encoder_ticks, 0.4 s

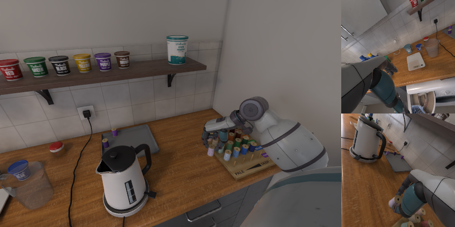R joints -12 47 43 123 73 -84 -19, 417 -546 125, 1 1 -100, 93 37 1, 11, tips 22 36 153, 24 79 155, 9 55 79. L joints 9 66 35 134 72 -98 29, 447 455 327, 0 0 -100, -100 0 0, 119, tips 21 14 152, 30 -130 154, 6 -130 154. Torso joints 552. Base. Head -39 32. Camera 120 -57 630, 66 -54 -52, -64 -77 0
1911,2577,2542,3443,2883,1093,1829,11,22,36,153,24,79,155,9,55,79,2152,2799,2443,3578,2870,930,2375,119,21,14,152,30,-130,154,6,-130,154,552,0,0,2048,1599,2407

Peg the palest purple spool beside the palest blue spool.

1826,2513,2688,3432,2917,1047,1745,0,23,46,151,25,69,152,9,55,80,2152,2801,2440,3577,2870,931,2376,119,21,14,152,30,-130,154,6,-130,154,552,0,0,2048,1599,2407
